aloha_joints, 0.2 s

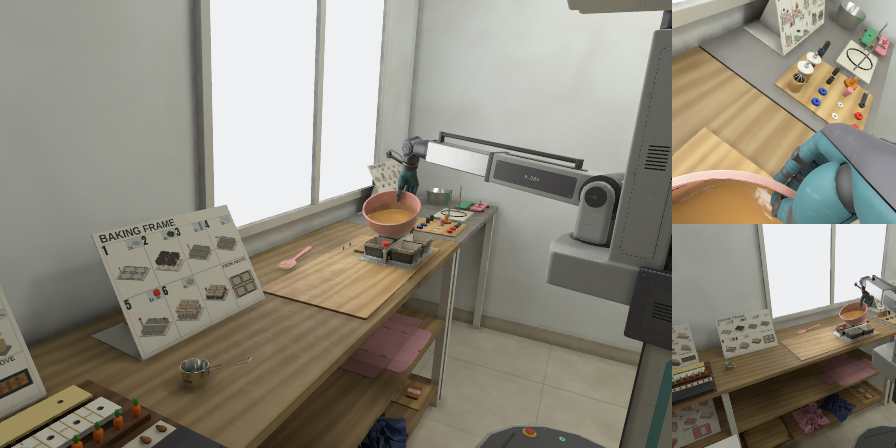R joints 9 95 244 -12 -79 68, 823 -135 204, 6 36 -93, 31 -89 -33, 4, tips 15 46 119, 21 65 122, 4 66 122, -12 62 118, -28 66 108. Torso joints 686. Base. Camera -222 1418 570, 64 -72 -25, -74 -67 4
[0.156, 1.653, 0.244, -0.215, -1.379, 1.181, 0.05, 0.015, 0.046, 0.119, 0.021, 0.065, 0.122, 0.004, 0.066, 0.122, -0.012, 0.062, 0.118, -0.028, 0.066, 0.108, 0.686, 0.000, 0.000, 0.000]

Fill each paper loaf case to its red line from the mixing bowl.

[0.162, 1.647, 0.245, -0.196, -1.382, 1.178, 0.00, 0.018, 0.063, 0.111, 0.020, 0.048, 0.117, 0.005, 0.054, 0.117, -0.011, 0.057, 0.116, -0.028, 0.066, 0.108, 0.687, 0.000, 0.000, 0.000]
